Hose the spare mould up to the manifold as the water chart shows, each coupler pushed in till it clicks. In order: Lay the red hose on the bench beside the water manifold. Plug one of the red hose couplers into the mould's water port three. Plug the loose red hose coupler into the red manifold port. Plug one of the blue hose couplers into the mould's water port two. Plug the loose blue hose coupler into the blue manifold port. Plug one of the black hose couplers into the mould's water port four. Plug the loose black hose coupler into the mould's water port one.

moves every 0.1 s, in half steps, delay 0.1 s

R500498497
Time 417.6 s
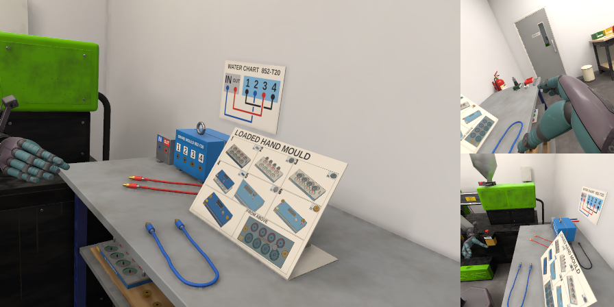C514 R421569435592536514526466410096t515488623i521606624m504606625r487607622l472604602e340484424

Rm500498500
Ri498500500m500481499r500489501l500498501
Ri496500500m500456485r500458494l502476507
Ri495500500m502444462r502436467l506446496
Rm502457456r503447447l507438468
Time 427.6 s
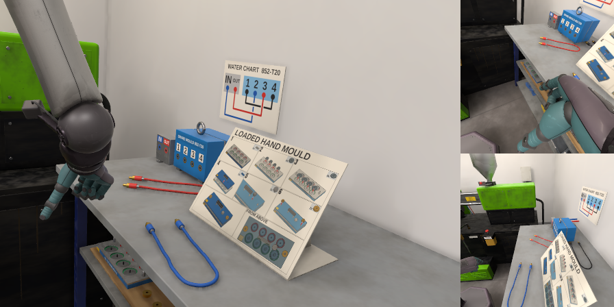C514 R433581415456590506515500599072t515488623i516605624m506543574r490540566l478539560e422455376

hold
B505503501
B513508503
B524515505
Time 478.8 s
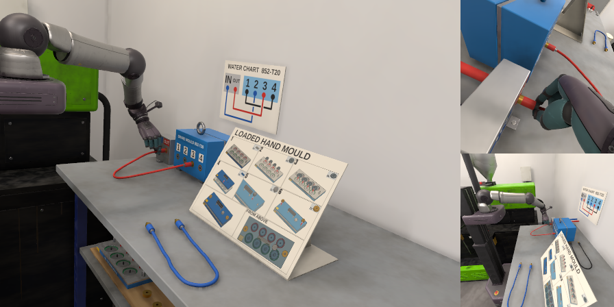C514 R435608632520596521562504422000t511545622i516558626m507545562r490543556l478541551e421517565

R494496492
R495496494
R499496498
R503496500
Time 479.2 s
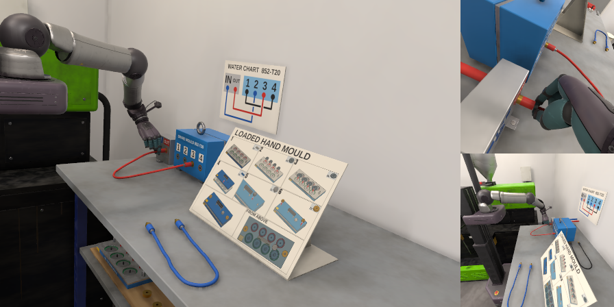C514 R435608631521596521562504422000t512545622i516558626m507545562r490543556l478541551e422517565

hold
hold
hold
Rt508530483i508463479
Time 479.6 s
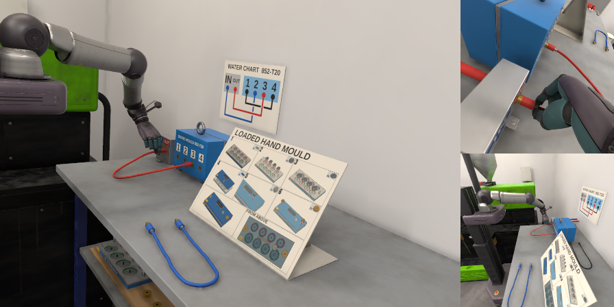C514 R435608632520596521562504422000t512545622i516558626m507545562r490543556l478541551e421517565

R500496500t506518491i505474487m500500502r500499502l500499501
Rt504494500i501497497m500499507r500499503l501499503
R500496500t503477502i499515500m500499507r500497508l501498507
Rt503474502i499518500m500499509r500498505l500499505
Rt501477502i499519501r500499503l500499503
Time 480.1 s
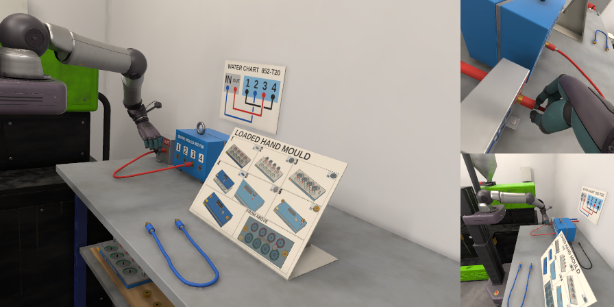C514 R435608632521595521563504422013t515528624i515568625m507544570r490540562l479539556e421517565

Rt501490501i500509500m500499504r500500502l500500502
Rt500498500i500501500m499500502
Rr500500502
Ri500497500r500500502l500500502
R499494496
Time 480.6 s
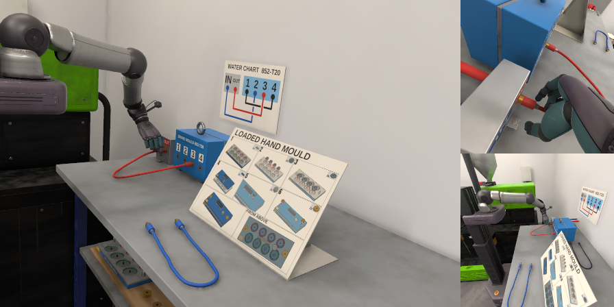C514 R435608632521595521563504422026t515519624i515575625m506543574r490540565l478539559e421517565

R495470494i500499500e509488496
R492442483500498500500r500500501e525466486
R494422459500492500500e552446463
R499420428502486499500e572428443
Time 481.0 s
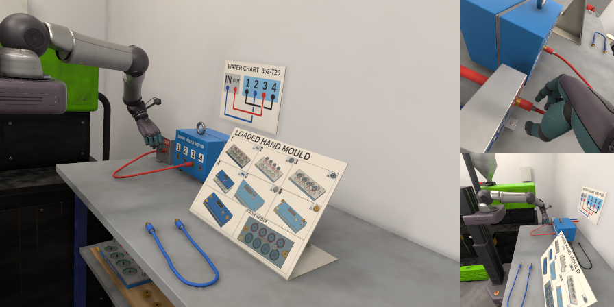C514 R434602630520596521564504423025t515519624i515575625m506543574r490540566l478539560e425513563

R512440396502478499500
R521466374502470499500
R526486362502466499500
R527496357502464499500
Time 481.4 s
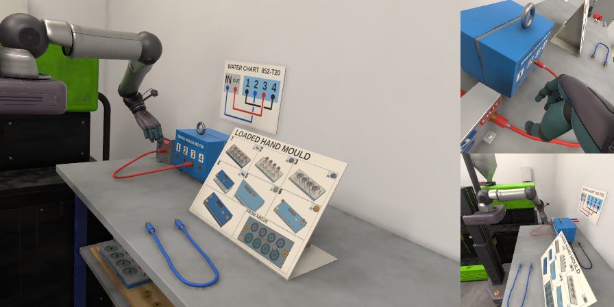C514 R437594613518595526574504433025t515519624i515575625m506543574r490540566l478539560e439501549

R527498357500464500500e569450383
R528498354500466500500e560450380
R529498356500466500500e552452376
R529498356502466499500e542450373
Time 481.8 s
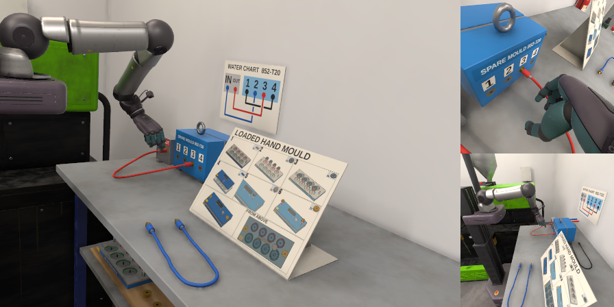C514 R441594591513595529586504449025t515519624i515575625m506543574r490540566l478539560e449493530

R527498357502464499500e533448370
R527498357502464499500e523446368
R528498358502464499500e515444361
R528498358502464499500e504446359
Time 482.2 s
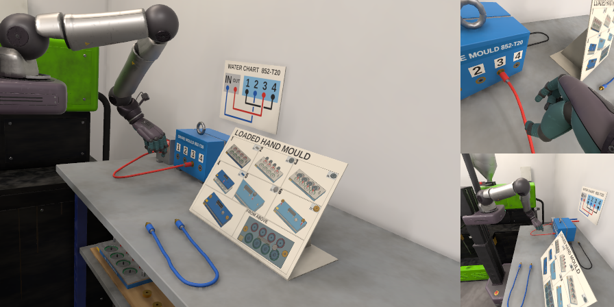C514 R446594569508594532594503467025t515519624i515575625m506543574r490540566l478539560e454484509

R528498358503464500500e492448353
R527498357502466499500e483446348
R527498357502466499500e469450343
R527498360502464499500e455452341
